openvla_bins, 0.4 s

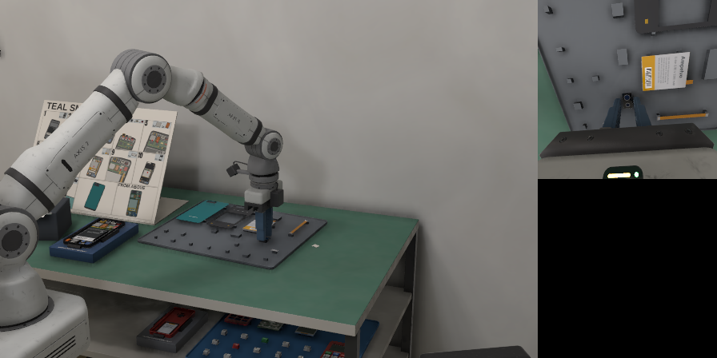R -11 129 1878, 1 95 31, 46 -28 84, 22. Base. Camera 1539, -1 -95 -31

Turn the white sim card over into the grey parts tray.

139 112 123 128 133 130 0 128 128 128
